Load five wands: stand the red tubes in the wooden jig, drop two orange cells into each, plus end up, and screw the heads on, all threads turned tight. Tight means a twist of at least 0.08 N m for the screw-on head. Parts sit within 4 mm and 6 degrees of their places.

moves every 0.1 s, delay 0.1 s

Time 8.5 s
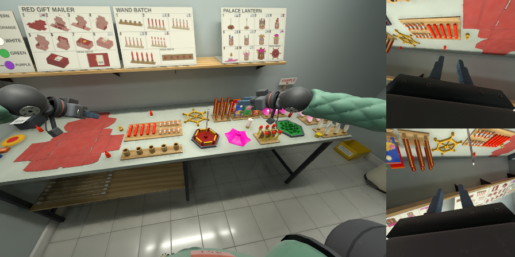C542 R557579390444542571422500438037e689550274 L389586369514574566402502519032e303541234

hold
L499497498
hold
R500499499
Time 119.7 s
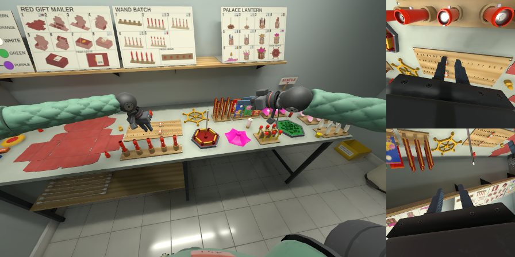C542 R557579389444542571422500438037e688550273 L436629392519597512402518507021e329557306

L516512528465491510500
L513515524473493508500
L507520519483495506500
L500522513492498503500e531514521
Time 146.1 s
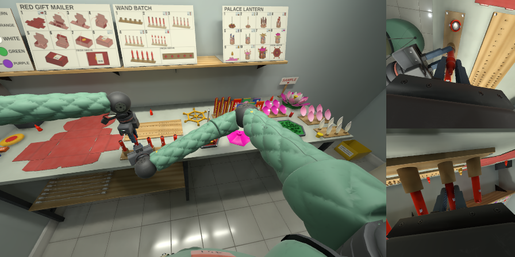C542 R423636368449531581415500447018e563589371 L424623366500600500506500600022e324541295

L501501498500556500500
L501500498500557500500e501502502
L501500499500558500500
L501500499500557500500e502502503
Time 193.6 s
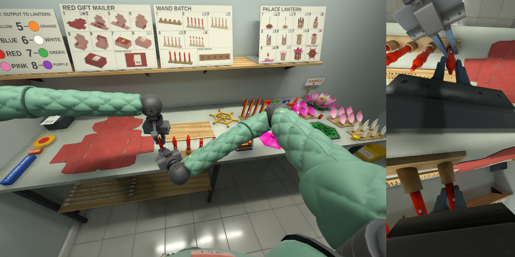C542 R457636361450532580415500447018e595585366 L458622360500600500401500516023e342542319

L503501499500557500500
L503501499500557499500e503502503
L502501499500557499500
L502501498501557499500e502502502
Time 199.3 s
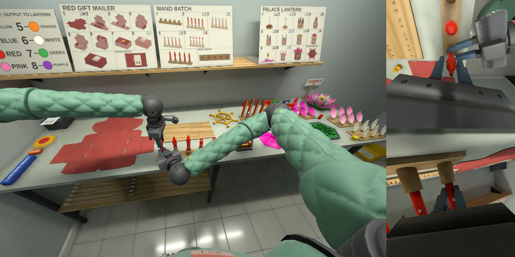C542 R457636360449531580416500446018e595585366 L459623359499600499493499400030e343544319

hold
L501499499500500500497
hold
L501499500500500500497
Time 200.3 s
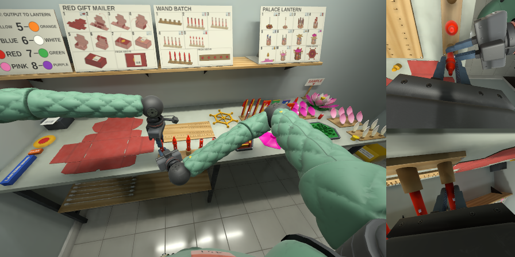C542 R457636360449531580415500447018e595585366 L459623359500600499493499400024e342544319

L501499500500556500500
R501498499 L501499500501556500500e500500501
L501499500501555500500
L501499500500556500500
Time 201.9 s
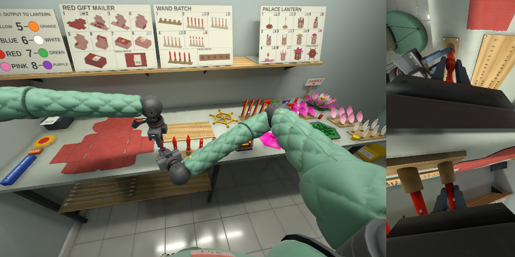C542 R458636360449531580415500447018e595586366 L458624359501600500516500599024e342542319

L502500499501557499500e503502502
L501499499500556500500
L501498499500557500497
L502499500500557500497e503502503
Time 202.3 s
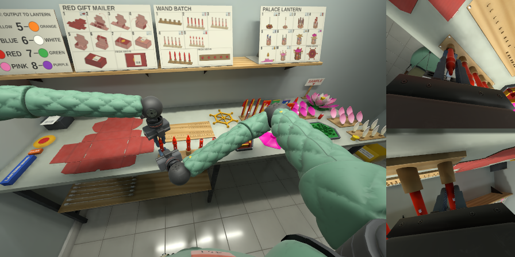C542 R457636361449531580415500447018e595585366 L458624359500600500583500556023e343541319

L501499500500557500500
L502499499500557499500e502501502
L502498499501556499500
L502498499501556499500
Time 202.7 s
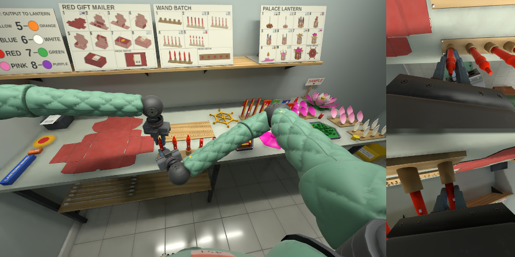C542 R458635360450531581415500447018e595585366 L458624359500600499597500477023e343540319

L501499499500557500500e503502503
L501499499500541500507
L501499499500518500500
L501499499
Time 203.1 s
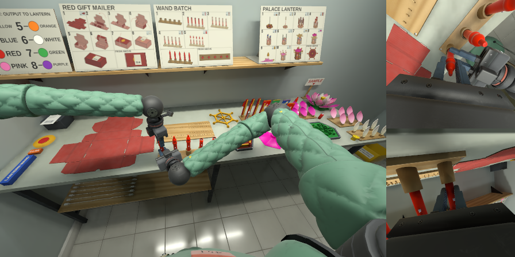C542 R457635360449531581415500447018e595585366 L458624359500600499556500417024e343540319

L501498499500500500507
hold
hold
R501499499500500500518 L501499499500500500517
hold
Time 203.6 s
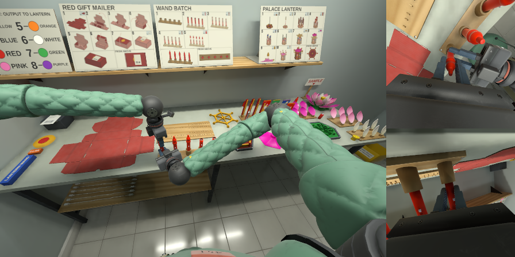C542 R457635360449531580416500446018e595585366 L458624359500600500553500415023e343540319

hold
hold
L501495499
L501487499
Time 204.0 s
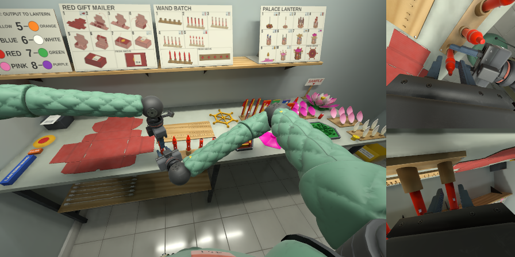C542 R457635360449531580416500446036e595585366 L458624359500600499553500415040e343540319

L501477499500499500496
L500466499501498500500e498485496
R502498497 L497465498502494499500e493485491
R507495490 L490478498505485497500e487492484
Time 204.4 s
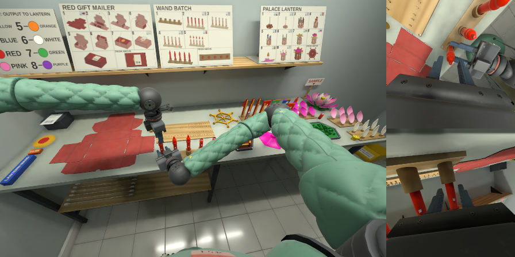C542 R458636360449531580416500446036e595585366 L458613359500600501555500417036e342536317

R511491482500500500504 L482495496508475494500
R515486476499500499500e508495499 L473505495511463490500
R514482478495500496500 L466510494513455486500
R507474489488500491500 L462512493513451482500
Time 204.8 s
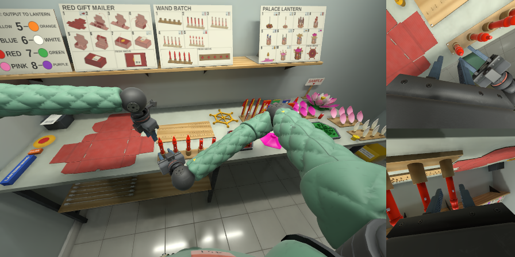C542 R462632353449533580416501446040e597585365 L449612358508598515585501448036e331536306

R500469500482500486500 L463512493512452479500
R496465507479499484500e501452508 L468510494509459479500
R496466509478499484500 L475508495507467481500
R498466510478499484500 L478507496506471482500
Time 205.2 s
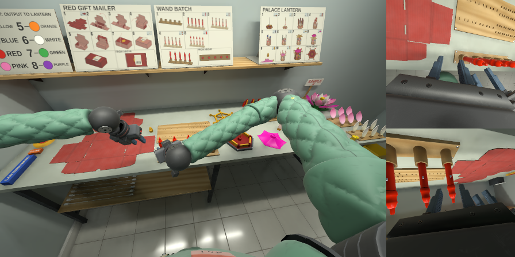C542 R463619354458562567417503445040e598570369 L434617356519590539597476508036e315549280

R498465512477499484500 L477507496505471480500
R497465514476498484500 L475507494505472478500e485514449
R497465515476498484500 L474507494505472476500
R497463516475498483500e483466502 L472507494504470472500
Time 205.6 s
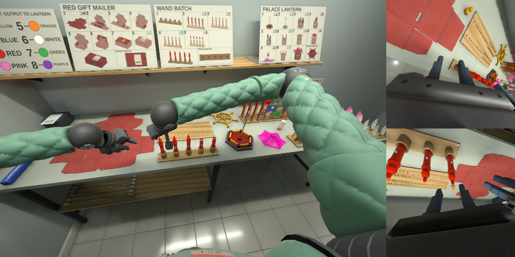C542 R461605359475588540419503442040e596549370 L423620355525580555574448543036e307556259

R498463518475498483500 L469508494503469468500
R498466516478498486500 L468508494503471466500
R500477510484499491500 L473507494502476468500
R501486505490500494500 L477505494502480471500
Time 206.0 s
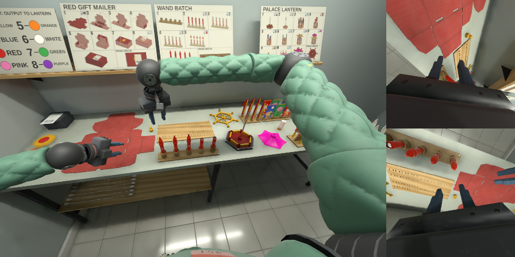C542 R460590366494599508421501439040e590537371 L410624353532564570519423561036e304560233

R501490504494500495500 L478504494501481472500
R501494502497500497500 L481504495501486476500
L485503496500490480500
L487503497500491482500
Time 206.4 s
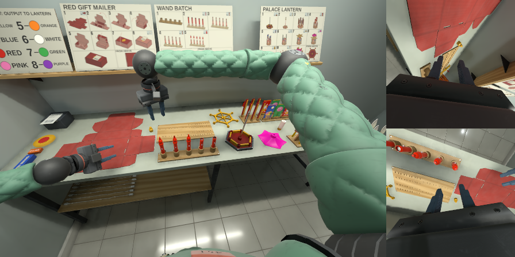C542 R460587368500600500421500439040e586536372 L401626351536550579475424560036e303559218

L487502497500491483500
L486503496500491482500
L486502496500492482500
L488501496500493483500
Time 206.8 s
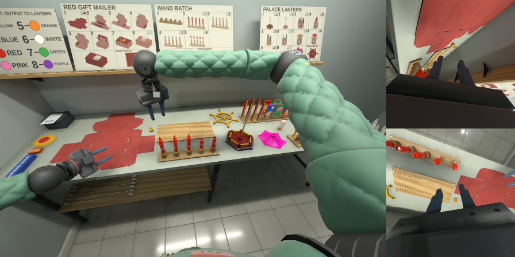C542 R460587368500600500421500439040e586536372 L395628350538541583449434555036e303558212

L488501497500494484500
L489502497500495484500
L489502497500495484500
L489501497500495484500
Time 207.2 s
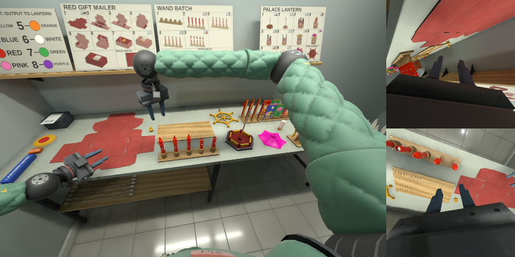C542 R460587368500600500421500439040e586536372 L390629349539532586430450550036e304557208

R501498499 L489500497500495484500
L489501496499495482500
L487501496499495480500
L486502496500496479500
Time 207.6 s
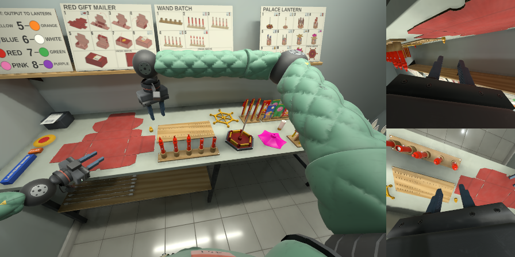C542 R460587368500600500421500439040e586536372 L384630348540523589416470545036e304556205

L486502495500497479500
L488502495499497481500
L491501497499498485500
L495500498500499491500
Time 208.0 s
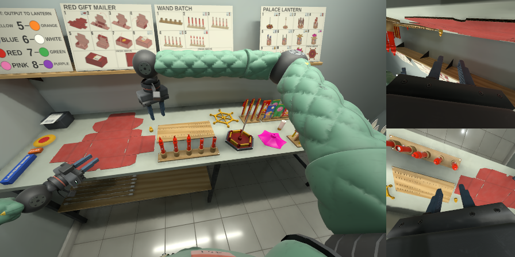C542 R460587368500600500421500439040e586536372 L378632346540512591409496541036e305556204

hold
hold
hold
B500499500
B500494501
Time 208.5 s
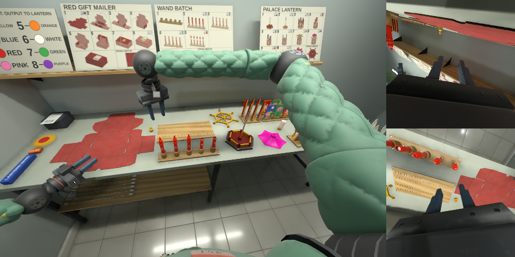C542 R460587368500600500421500439040e586536372 L377632346540510591409500541036e304556204

B499487502
L503497500 B499479503
B499472504
B499464505
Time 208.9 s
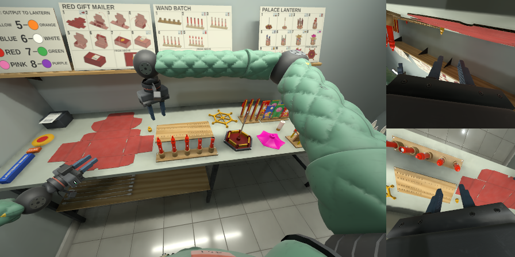C542 R461587368500600500421500439040e588536372 L378632346540510591409500541036e306556204

B498458505
B498452506
B498447507
B498441508
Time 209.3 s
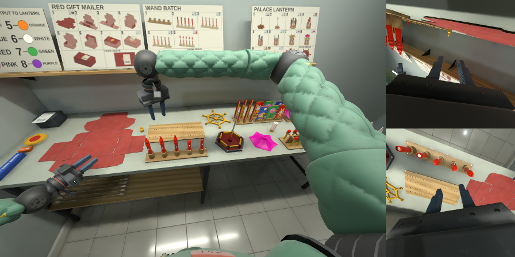C542 R461587368500600500421500439040e587536372 L378632346540510591409500541036e305556204

B498436509
B498432509
B497429509
B497428509
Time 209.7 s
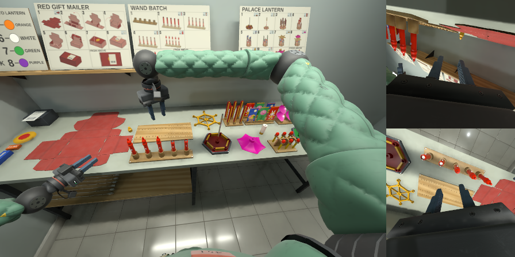C542 R461587368500600500421500439040e588536372 L378632346540510591409500541036e305556204

B498428509
B498426510
B497428510
B497428510
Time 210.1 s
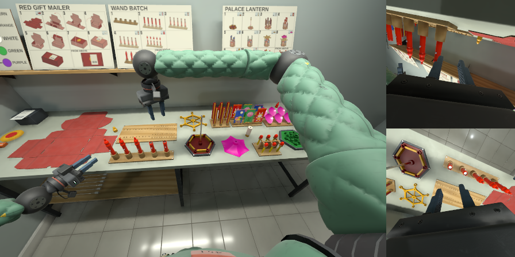C542 R460587368500600500421500439040e586536372 L377632346540510591409500540036e304556204

B498429509
B498433508
B497436508
B498441508
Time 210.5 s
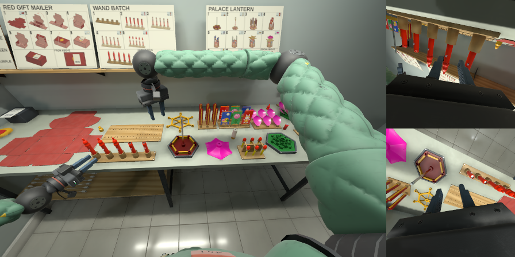C542 R460587368500600500421500439040e586536372 L377632346540510591409500541036e304556204

B498445508
B498452507
B498456506
B499464504
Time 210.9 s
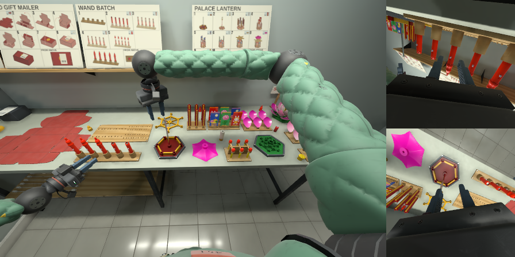C542 R459587368500600500421500439040e585536372 L377632346540510591409500540036e304556204

B499471504
B499478503
B499485502
hold
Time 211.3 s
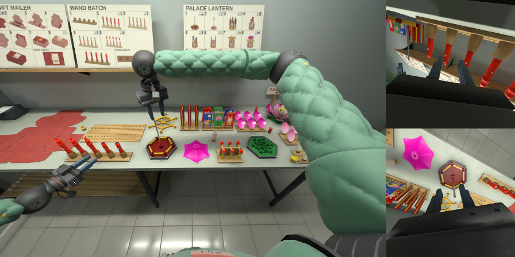C542 R459587368500600500421500439040e585536372 L376632346540510591409500540036e304556204

hold
hold
hold
hold
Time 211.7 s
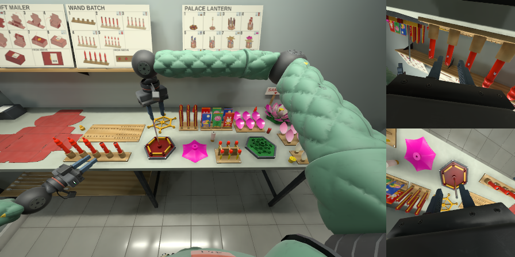C542 R459587368500600500421500439040e586536372 L377632346540510591409500540036e305556204

R504500508504498503500 L505498503
R505502520509495506500 L506498507
R507506537517491511500 L506499509
R508509552525487514500e534514493 L505499508500500501500
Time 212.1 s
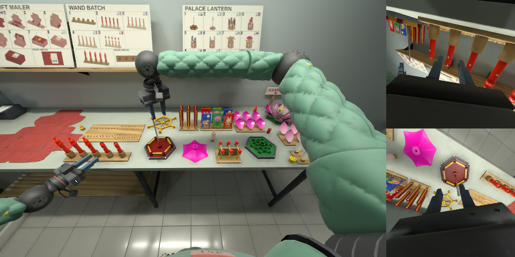C542 R461588372496600506423501436040e589537372 L378632348540510591409500541036e304557206

R510510563532484516500e541518490
R510508567535485516500e540525489
R507510564532489513500e531528491
R501516562527494511500e514532496 Le499503505
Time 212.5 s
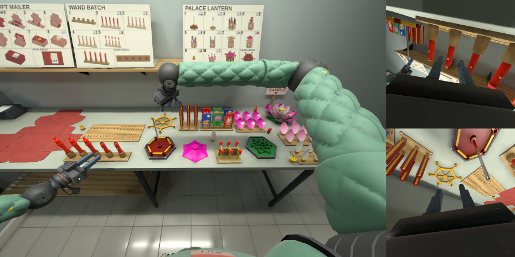C542 R464592397471586542436516425040e606543367 L379632350540510591409500541036e304558208

R489523557517502508500e491533505
R479528550506509506500e469531512 Le499499506
R472537546499515505500e454534515
R470536544495518506500e445530515
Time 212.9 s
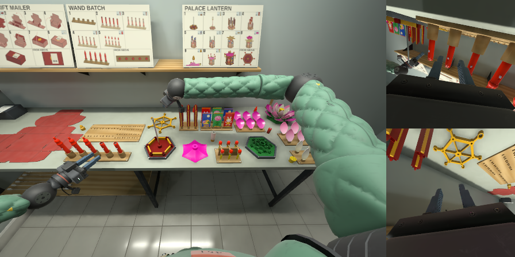C542 R460602422463569562433527431040e604555368 L378632350540511591409500541036e303557208

R473537544492521506500e445531512
R480537546489522507500e446531509
R494535549483525509500e455529505
R509532550479527511500e464527502
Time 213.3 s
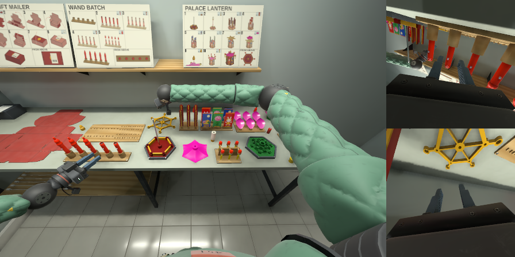C542 R449618442476574563414513451040e585567373 L379632350540510591409500541036e304557208

R520530552476529511500e465524501
R527527551475530510500e463520501
R533522545476529508500e466515500
R539517536480525506500e472511501
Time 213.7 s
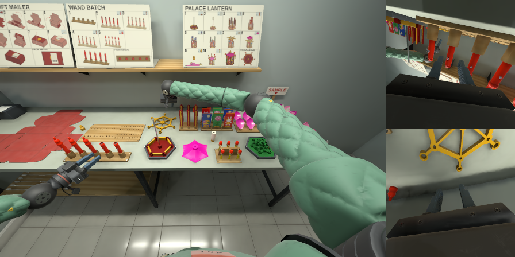C542 R456632464486589542401489490040e572576373 L379632350540511591409500541036e304557207

R546510525485519503500e487507500
R549504511490511501500e505504499
R552498503494506500500e520502498
R551496498496503500500e526502497
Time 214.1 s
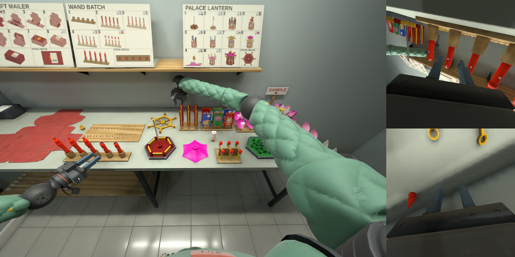C542 R475638475490597523403485521040e572579372 L379632349540510591409500541036e304557207

R550495496496501500500e527503496
R549495496496501500500e527501495
R539497497e520500496
R528497497498500500500
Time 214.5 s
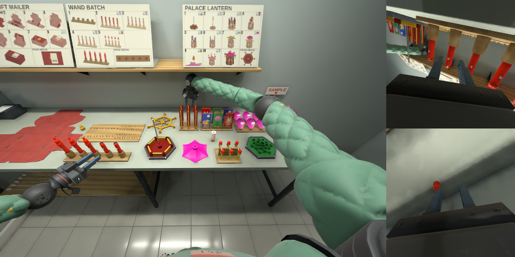C542 R495636474491598518404486525040e587578370 L379632349540510591409499541036e304557207

R514498497499500500500
hold
hold
hold
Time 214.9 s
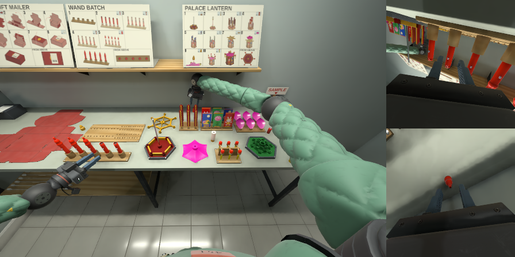C542 R502636473491598517404486525040e593578369 L379632349540510591409500541036e304557207

hold
hold
R503498500
hold
hold
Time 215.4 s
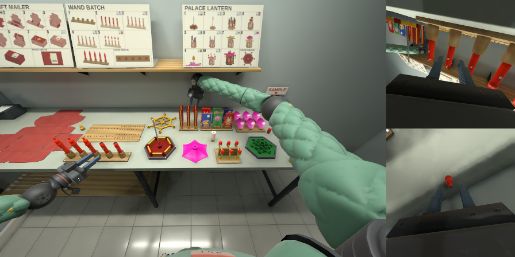C542 R503636473491598517404487525040e593578369 L379632349540510591409500541036e304557207

hold
R501502499498497498492
R501508500496493496500
R500515501493487494500
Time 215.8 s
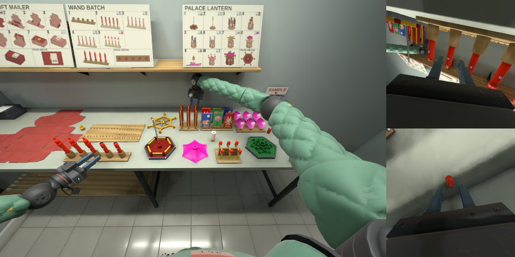C542 R503637473492599514403489523040e592578369 L379632350540510591409500541036e304557207

R500520501490483493500
R500521500491485494500
R501519500494490496500
R502516499
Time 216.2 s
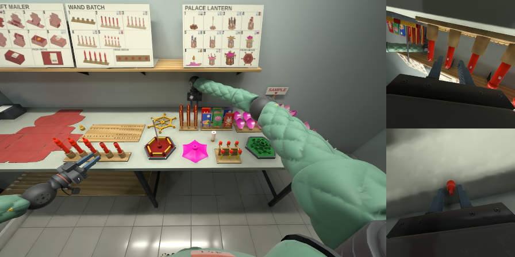C542 R503646474499600501400499502032e580579371 L379632349540511591409500541036e304557207

R502513499
R501507499
R500501499500500500468
hold
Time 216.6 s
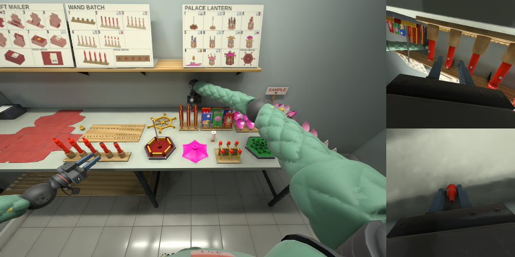C542 R503651474500600500400500500032e577582371 L379632349540510591409500541036e304557207

hold
hold
R501497499 L502498501
R500490499 L504499506
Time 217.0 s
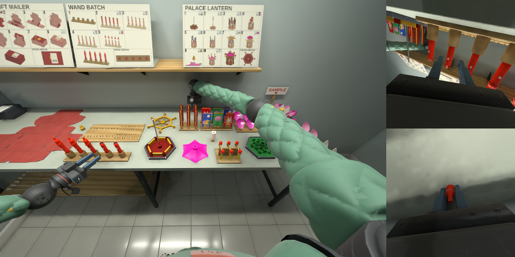C542 R503651474500600500400500500022e577582371 L379632349540510591409500541036e304557207

R497483499501500500500 L507500513
R485483499503500500500e484492503 L510501519500500500500
R470488499506501500500e476494504 L511502522
R454489499509502500500e467496504 L510502521
